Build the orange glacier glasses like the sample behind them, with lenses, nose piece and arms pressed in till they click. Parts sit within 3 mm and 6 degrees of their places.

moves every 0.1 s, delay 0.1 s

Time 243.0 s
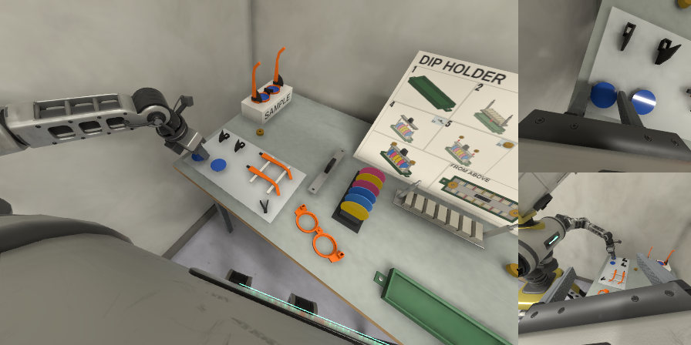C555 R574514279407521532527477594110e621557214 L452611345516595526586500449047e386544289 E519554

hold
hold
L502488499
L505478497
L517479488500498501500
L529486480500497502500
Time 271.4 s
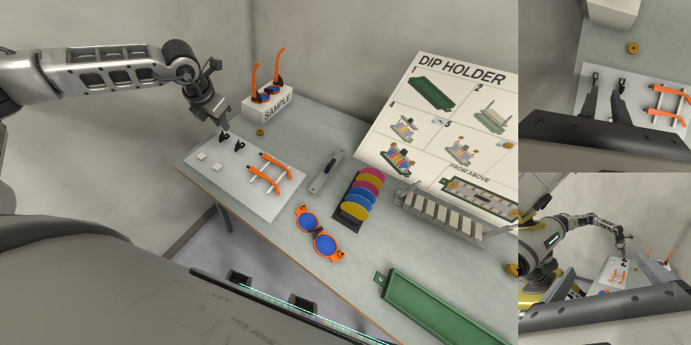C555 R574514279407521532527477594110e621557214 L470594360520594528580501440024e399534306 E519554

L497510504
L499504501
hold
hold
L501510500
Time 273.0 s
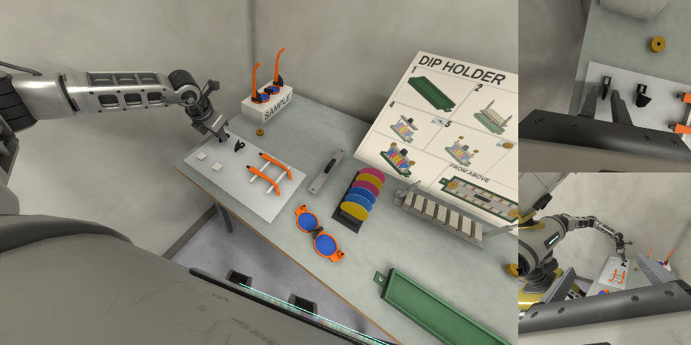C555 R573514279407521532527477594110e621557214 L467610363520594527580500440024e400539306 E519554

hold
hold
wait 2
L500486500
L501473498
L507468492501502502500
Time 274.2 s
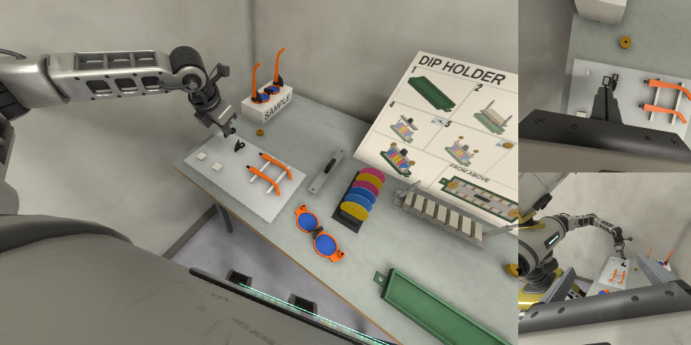C555 R573514279407521532527477594110e621557214 L477595351517595527576505435002e401534308 E519554

L536499457500507502500
L536499457500507502500
L537500457499507500500
L538500457498507498500e532504515
L537499457498508497500e534504513
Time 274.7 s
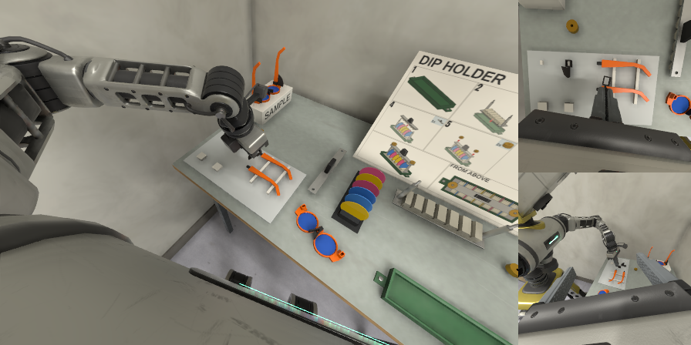C555 R573514279407521532527477594110e621557214 L497594328518595525567507426002e415537316 E519554

L537499457498508497500e538506512
L537500457498508497500e541509510
L536502458498507497500e542509508
L532509463499507497500
L525517471500506498500
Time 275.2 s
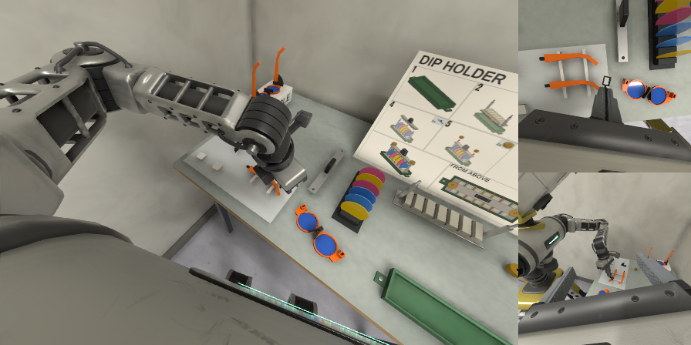C555 R573514279407521532527477594110e621557214 L516594306526595519556501417002e435540322 E519554

L515521483
L506521493500501499500
L501514499
hold
hold
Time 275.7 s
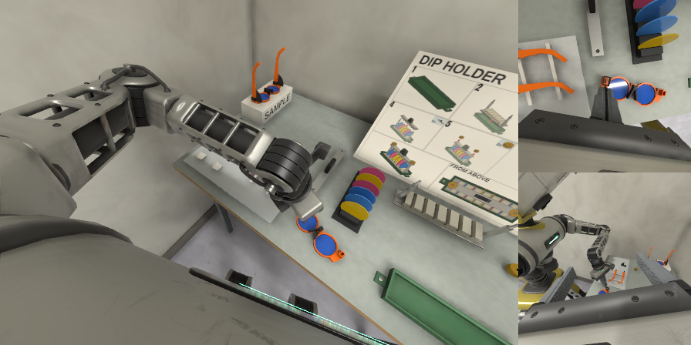C555 R574514279407521532527477594110e621557214 L524603297529594518551500414002e444547322 E519554

hold
L499504501
L499507501500499500500
L499508501
L500507501
L500505500
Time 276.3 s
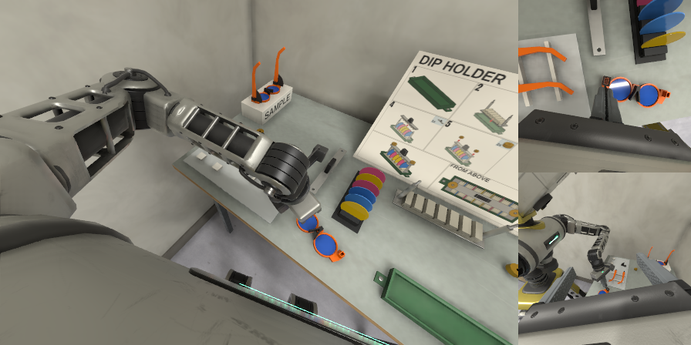C555 R574514279407521532527477594110e621557214 L523606298529594518552500415002e444549321 E519554

hold
hold
hold
L500504500
L500508500
L500507500
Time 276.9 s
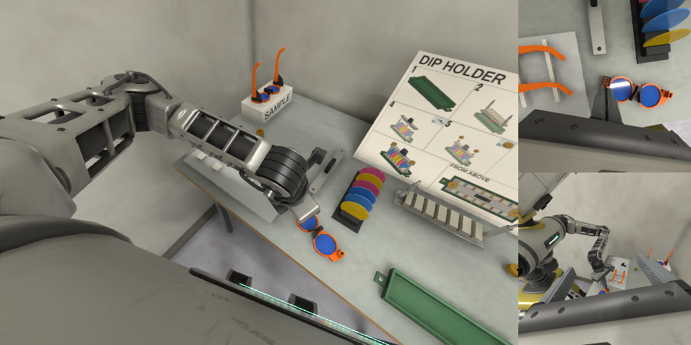C555 R573514279407521532527477594110e621557214 L523607298529594518552500415002e444550321 E519554

hold
hold
hold
L500500500500500500522
hold
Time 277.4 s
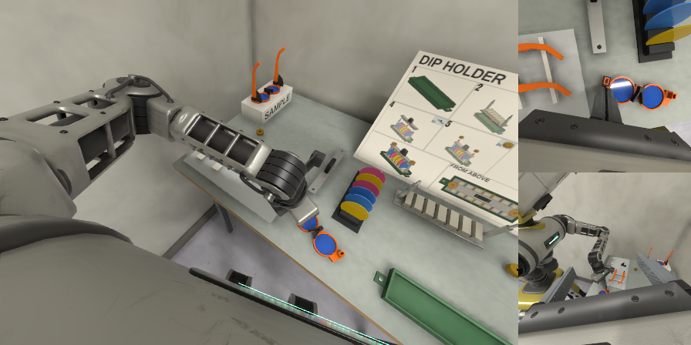C555 R573514279407521532527477594110e621557214 L523609298529594518552500415007e443551321 E519554

hold
hold
L499493501
L499481501
L493474509500498501500
L484476521500496502500
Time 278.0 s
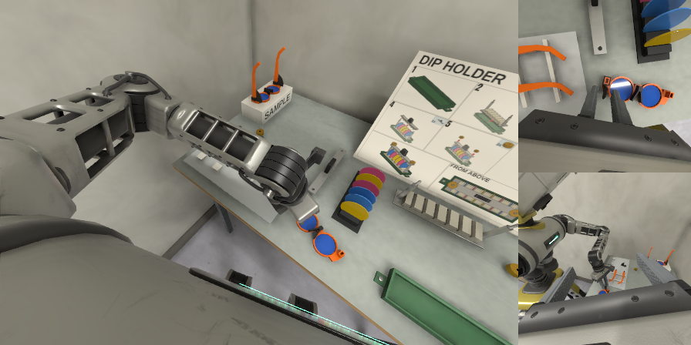C555 R573514279407521532527477594110e621557214 L523606298529594518552500414024e443549321 E519554

L475481533500493503500e470478502
L469484539500492503500
L467486543501491503500
L466490544501491503500
L466493545502491502500
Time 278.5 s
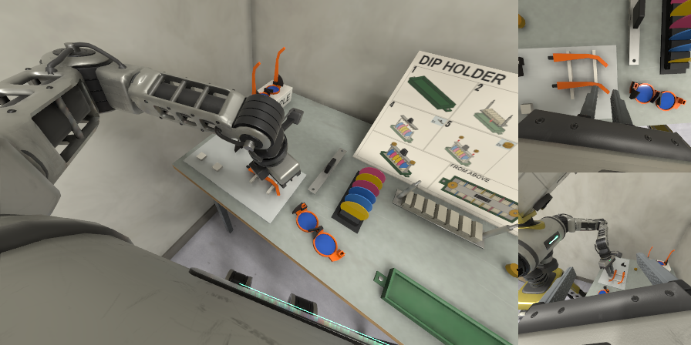C555 R574514279407520532527477594110e621557214 L510595315522595521562503421024e428539321 E519554

L465494544502491501500
L466496544501491500500
L467498545500491498500
L468502543500492497500
L469503540500493496500e479497487
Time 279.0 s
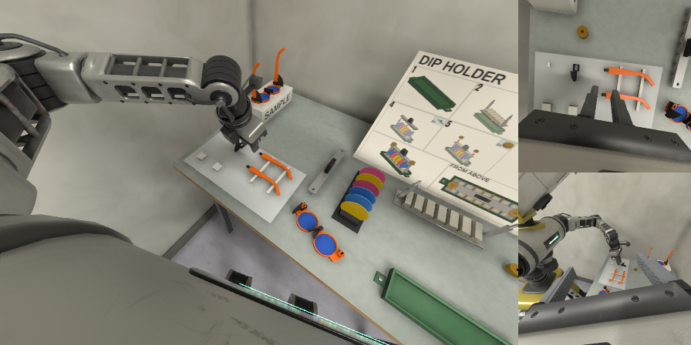C555 R574514279407520532527477594110e621557214 L492593339518595526574504433024e410535314 E519554

L476507531499495496500e484496490
L486513519e493501495
L495513508500499499500
L499507502
hold
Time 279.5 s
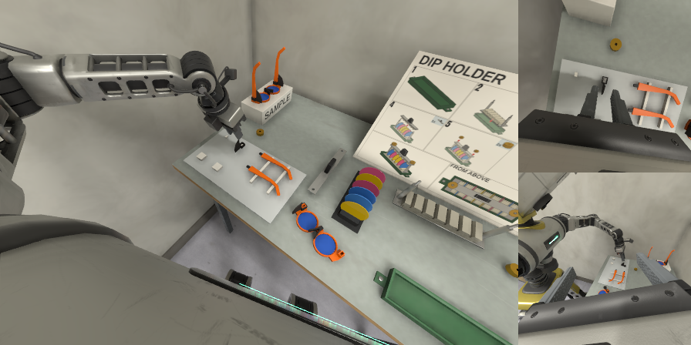C555 R574514279407521532527477594110e621557214 L481597352521594526579500439024e404535310 E519554

hold
hold
L501510500500499500500
L501519499
L501521499500499500500
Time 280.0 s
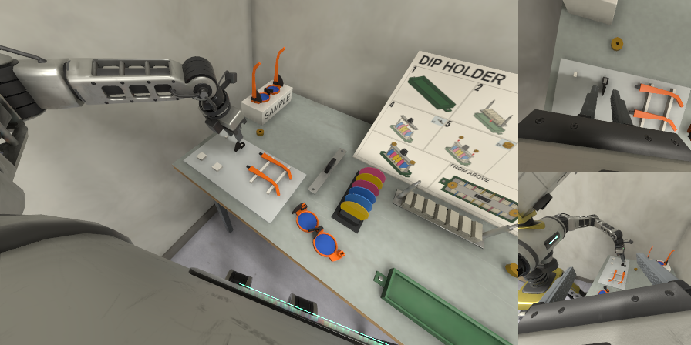C555 R573514279407521532527477594110e621557214 L481600352521594527580500439024e404536310 E519554

L500517500
L500516500
L500515500
L500509500
hold
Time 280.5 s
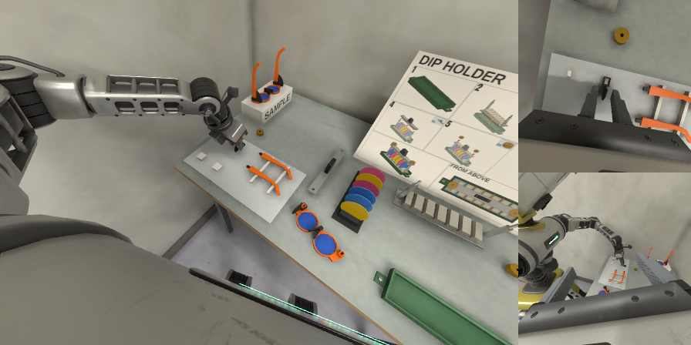C555 R573514279407521532527477594110e621557214 L482609352521594527580500440024e405540310 E519554

L500500500
hold
L500500500500500500476
hold
hold
hold
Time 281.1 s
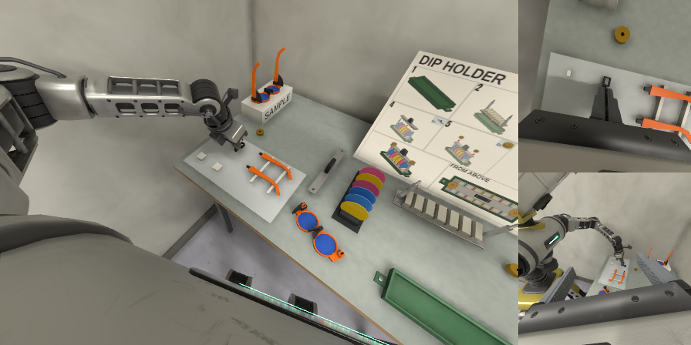C555 R573514279407521532527477594110e621557214 L481609352521594527580500440002e405540310 E519554

hold
hold
L500488500
L501476498
L506473491500501501500
L513479481500502502500
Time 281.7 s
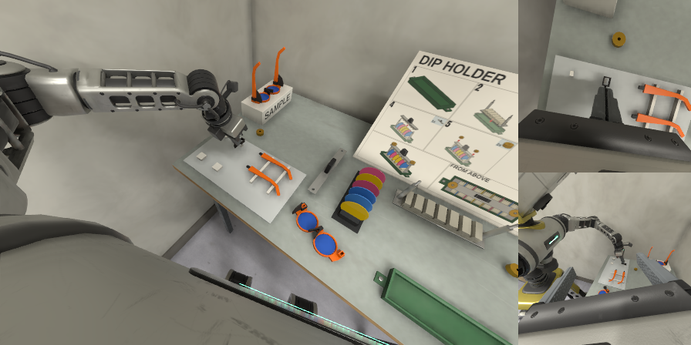C555 R573514279407521532527477594110e621557214 L482603352520594527580500440002e405539310 E519554

L522485470500504502500
L527489462500505502500
L529491459500505503500e520499513
L529493459500505503500e526497515
L530495458499506501500
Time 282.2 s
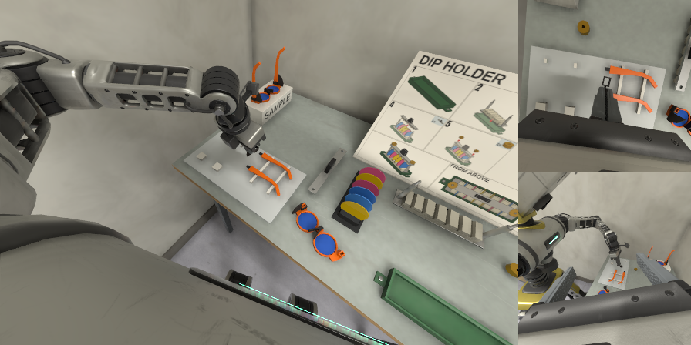C555 R573514279407521532527477594110e621557214 L494596334518595526575504434002e411537314 E519554

L530496457498506500500
L530497457498506499500
L531499457498506499500
L531500457497506498500
L531499457497506498500
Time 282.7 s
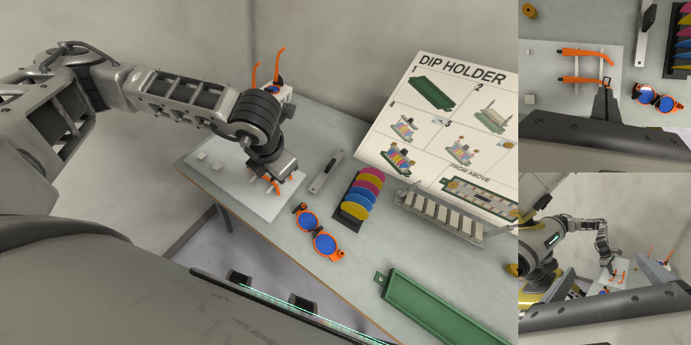C555 R573514279407521532527477594110e621557214 L511594311522595521567501426002e428539321 E519554

L530500457498506498500e544506504
L530501457498506498500e544506502
L530503459499506499500e548507498
L530505459501505499500
L530507459502505499500
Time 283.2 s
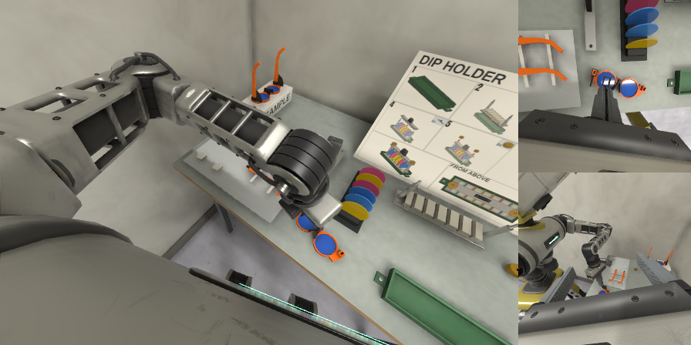C555 R573514279407521532527477594110e621557214 L527595288526595516559498419002e452543323 E519554

L529507460503505499500
L526507464502505499500
L522509470501504499500
L513513482501503499500
L505517493
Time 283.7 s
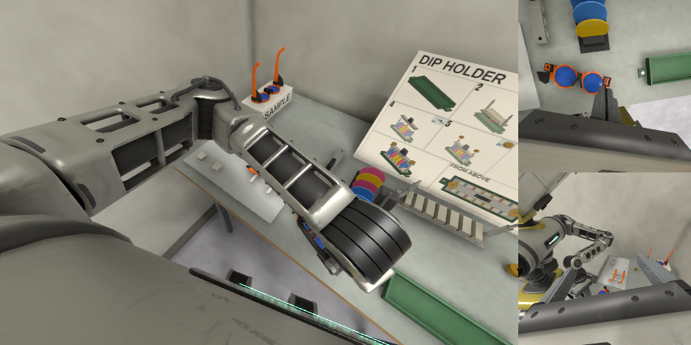C555 R573514279407521532527477594110e621557214 L541599270529594518552500415002e476548315 E519554

L501512499
hold
hold
hold
L499504500
L499507500
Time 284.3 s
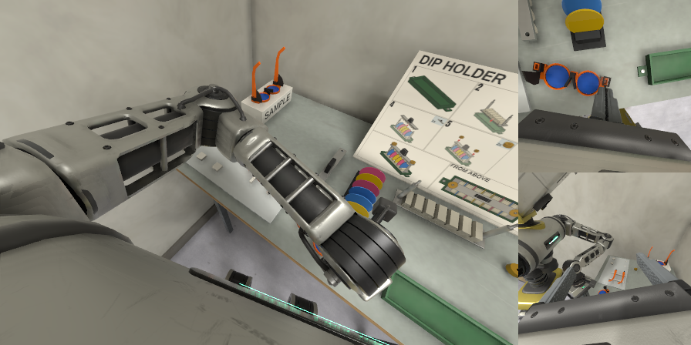C555 R574514279407521532527477594110e621557214 L541603269529594518551500414002e478551314 E519554

L500508500
L500507500
hold
L500502500
hold
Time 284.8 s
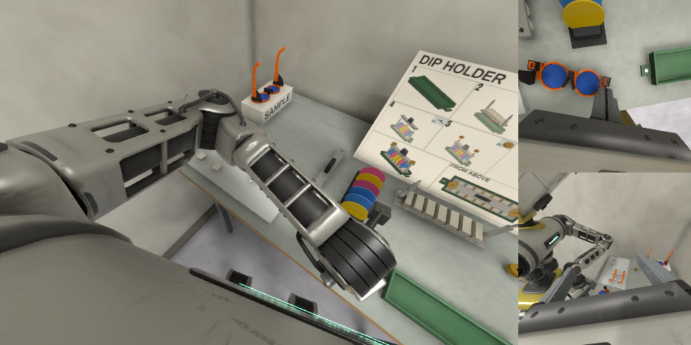C555 R573514279407521532527477594110e621557214 L541607269529594518551500414002e478552313 E519554

L500500500
L500500500
L500504500
L500509500
L500507500
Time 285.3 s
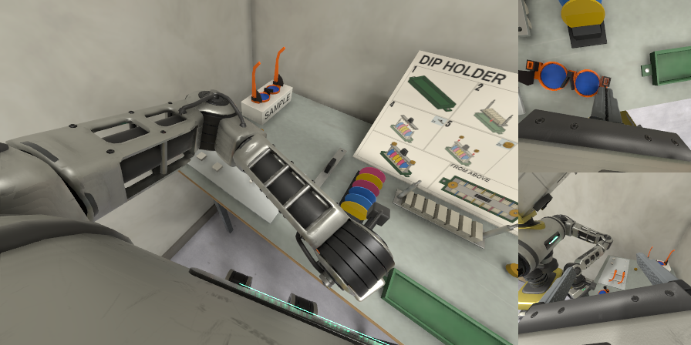C555 R573514279407521532527477594110e621557214 L541608269529594518551500414002e477553313 E519554

hold
hold
hold
L500500500500500500524
hold
hold
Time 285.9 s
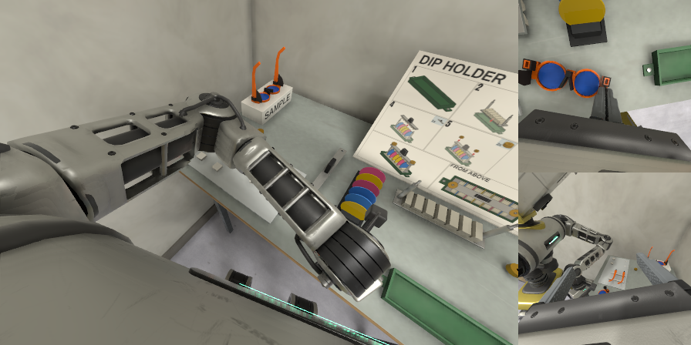C555 R573514279407521532527477594110e621557214 L541609269529594518551500414016e477554313 E519554

hold
L500499500
L500489500
L500477501
L497476504499495501500
L494482507498490503500
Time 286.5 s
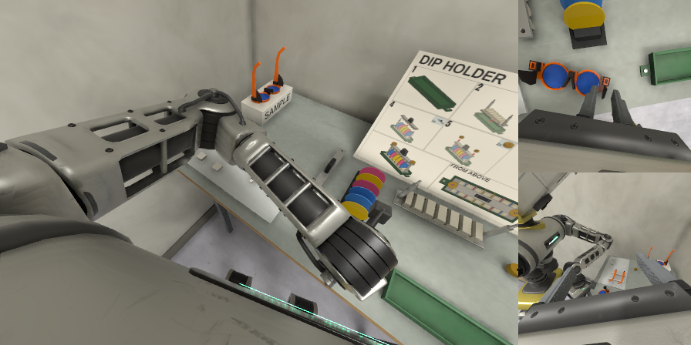C555 R574514279407521532527477594110e621557214 L541604269529594518551500414026e478551314 E519554

L492488511498486504500
L491491514499483504500
L490495517500482503500
L489498518501482503500e495497503
L488499518501481503500e496490505
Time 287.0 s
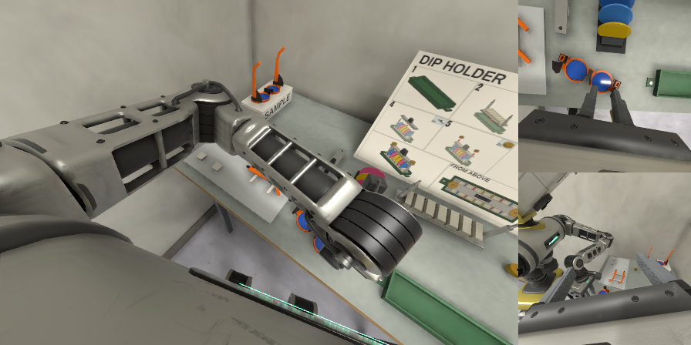C555 R574514279407520532527477594110e621557214 L537598275519596522572502430026e476550315 E519554

L488499517501481503500e497485506
L488500517501482503500e497483506
L488500518501482503500e496483506
L488499518502482503500e496482506
L488499517502482503500e498483504
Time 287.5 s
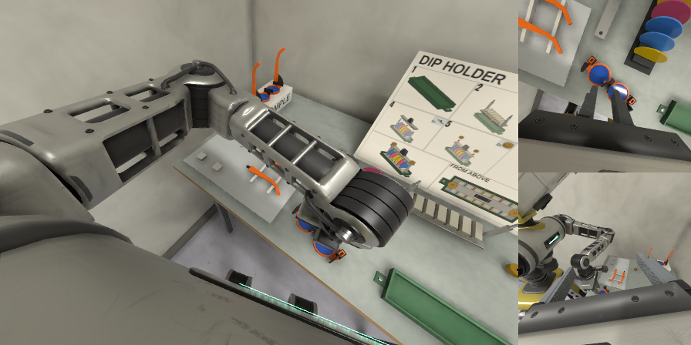C555 R573514279407521532527477594110e621557214 L530598284505596528591507459026e474543318 E519554

L488499517501482503500e495488504
L488500517501482503500e494489504
L488499517502482503500e495486504
L489499517503482502500e496487503
L489499517505482502500e498487502
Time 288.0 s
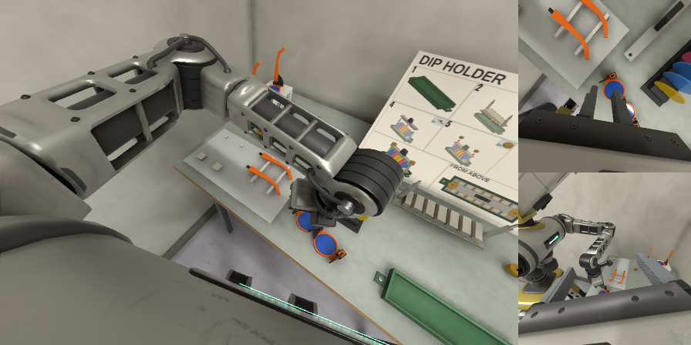C555 R574514279407521532527477594110e621557214 L524597294490595530599513491026e472535320 E519554

L488499517506483502500e498486502
L489499518507483501500e499488501
L489499518507483501500
L488498518507483502500e500491500
L488499517508483502500e501488500
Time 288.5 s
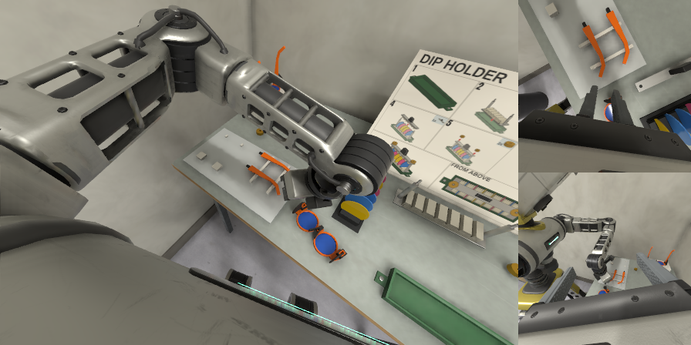C555 R574513279407520532527477594110e621556214 L518596303478591535596514525026e470529321 E519554

L489499517508483501500e500489500
L488499517507483501500
L488498517507483501500e499493500
L488499516507484502500e501488499
L489500516508484502500e502492499
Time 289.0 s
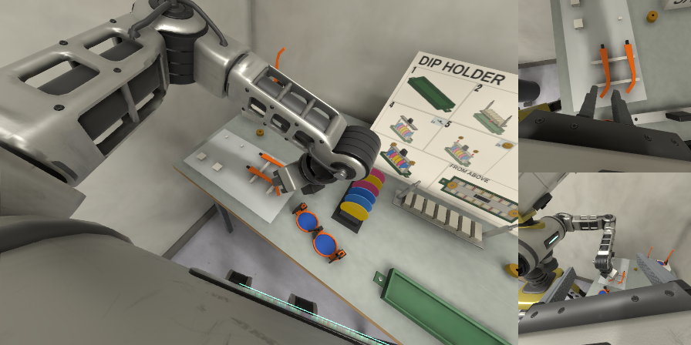C555 R573514279407521532527477594110e621557214 L511596312464585537582511556026e470525321 E519554

L489503515508484501500
L490506514509485500500
L492509512509487501500
L495512507506491501500
L498515504503496500500
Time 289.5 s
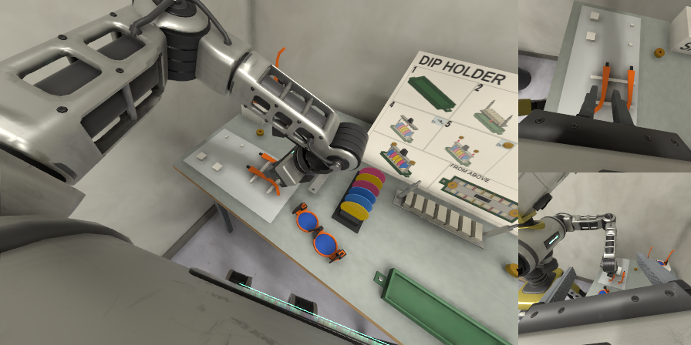C555 R574514279407521532527477594110e621557214 L506598320451579538563502577026e471525321 E519554

L499511502
hold
hold
hold
L501508500
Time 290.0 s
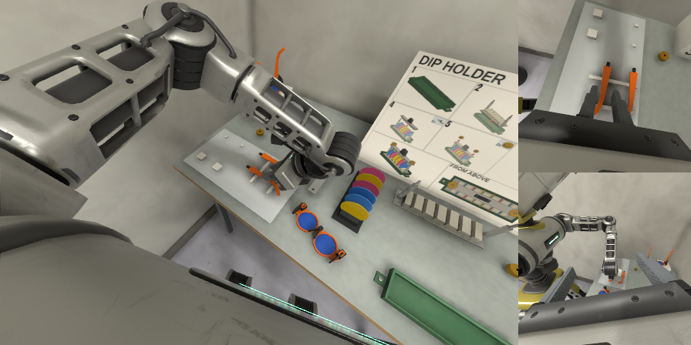C555 R573514279407521532527477594110e621557214 L505602321450578538561500580026e471527320 E519554

L501515499
L500516499
L500513500
L500511500
L500510500
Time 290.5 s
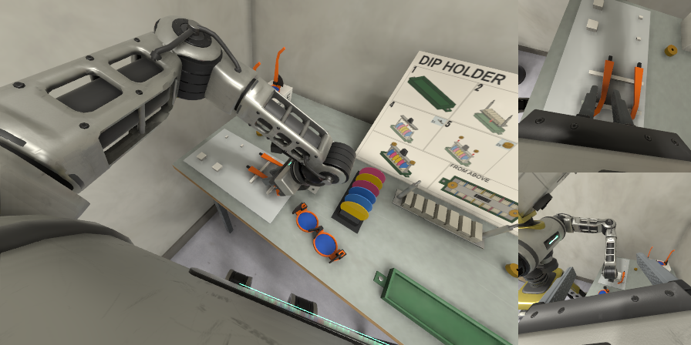C555 R573514279407521532527477594110e621557214 L505609321450578538561500580026e473531320 E519554

L500507500
hold
hold
hold
L500500500500501500474
hold
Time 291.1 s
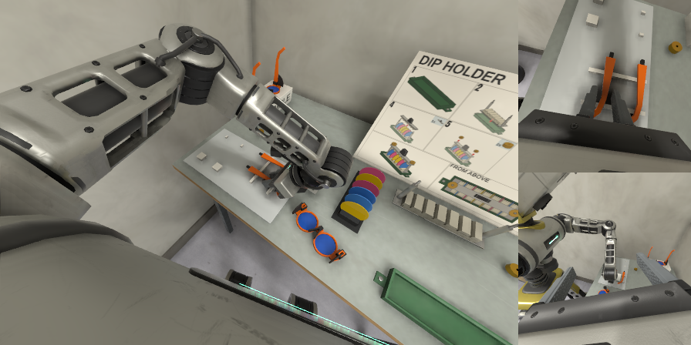C555 R574514279407521532527477594110e621557214 L505611321450578538561500579026e473533320 E519554

hold
hold
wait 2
L501487499
L502475497498500499500
L505473494494501496500
